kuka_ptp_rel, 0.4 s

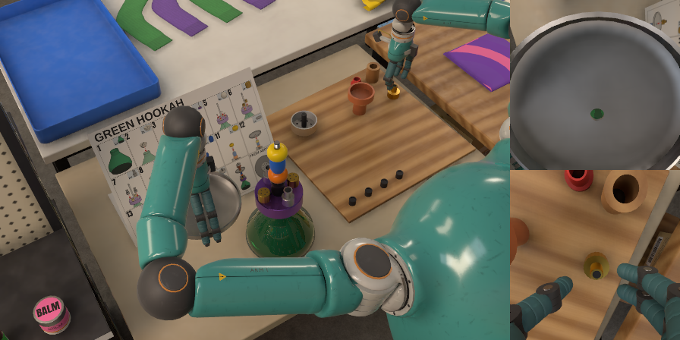R joints 104 83 -81 82 -81 79 -83, 571 -411 75, 0 0 -100, 26 -96 0, 44, tips 0 -31 145, 12 30 147, -12 30 147. L joints 129 95 -81 111 -70 96 25, 458 318 238, 0 0 -100, 93 -36 0, 126, tips 0 94 132, 12 -91 135, -12 -89 136. Torso joints 349. Base. Camera -228 661 1231, 53 -37 -76, -63 -78 -5

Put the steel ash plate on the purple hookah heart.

R: GRIP(43.3)
L: PTP_REL {A1 7.89, A2 -5.81, A3 4.43, A4 -5.58, A5 5.61, A6 10.47, A7 5.00}
